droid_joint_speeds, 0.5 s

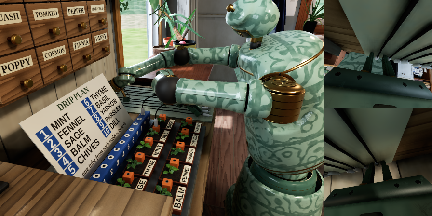R joints 113 12 -106 53 -139 56 -129, 862 -130 -6, 73 -5 -68, 8 100 0, 21. L joints 113 -7 -103 77 -79 112 34, 377 -82 -5, -73 10 -67, -15 -99 1, 25. Torso joints 84. Base. Camera 381 845 463, 15 -88 -44, -99 -17 -1

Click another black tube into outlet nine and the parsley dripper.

[0.00, 0.00, 0.00, 0.00, 0.00, 0.00, 0.00, 0.81, -0.04, 0.06, 0.05, 0.23, 0.01, -0.14, 0.22, 0.78, 0.000, 0.000, 0.000, 0.000]
